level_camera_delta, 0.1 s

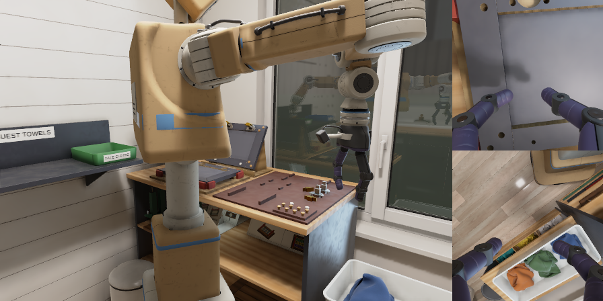R 280 218 652, 0 100 0, -17 0 99, 61, tips 0 -39 146, 0 38 147. L -235 360 1568, 19 98 10, 72 -7 -69, 33, tips 0 24 146, 0 -25 147. Base. Camera 1310, 0 19 98, 100 0 0

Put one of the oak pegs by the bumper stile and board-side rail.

R500500500500500500499i500500500 L531498441501509499492t500496500i500505500 B500500500
